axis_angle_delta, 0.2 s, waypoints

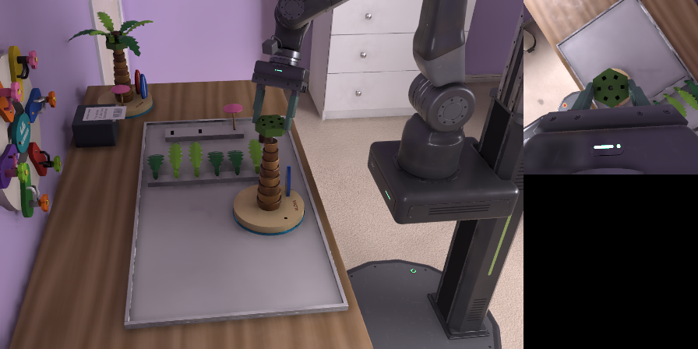R 465 63 254, 24 44 -87, 87 -49 0, 61. Base. Camera 625 1091 838, -11 -81 -57, -99 12 2

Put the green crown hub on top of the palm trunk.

position: 0.0 0.0 -0.5; gripper: 5.1
base: 0.0 0.0 0.0
